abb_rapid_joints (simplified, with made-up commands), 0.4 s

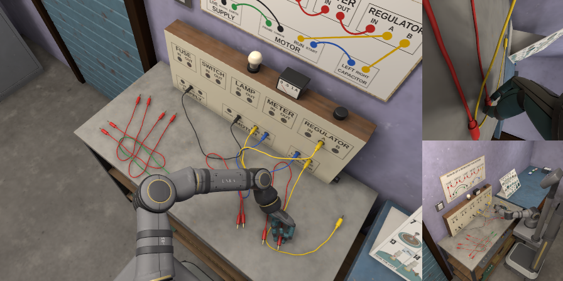R joints -54 82 -66 95 23 59 44, 421 -103 811, -61 -28 -75, 41 -91 1, 2, tips 12 31 105, 12 53 107, 6 37 62. Torso joints 543. Base. Camera 143 -58 1739, 40 32 -86, 62 -79 0
MoveAbsJ [-53.6,82.5,-65.7,95.0,22.9,59.1,43.8], v10, fine, tool0;
g_MoveTo 1.9;
Set_thumb [12.3,30.6,104.6];
Set_index [12.4,53.2,106.9];
Set_middle [5.5,37.0,62.0];
Set_torso [543.5];
Set_base [0.0,0.0,0.0];

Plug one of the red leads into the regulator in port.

MoveAbsJ [-61.8,74.9,-70.6,103.5,18.6,51.7,31.7], v150, fine, tool0;
g_MoveTo 0.0;
Set_thumb [13.4,40.0,101.2];
Set_index [14.5,41.0,103.6];
Set_middle [5.5,37.0,59.5];
Set_base [0.0,0.1,0.0];
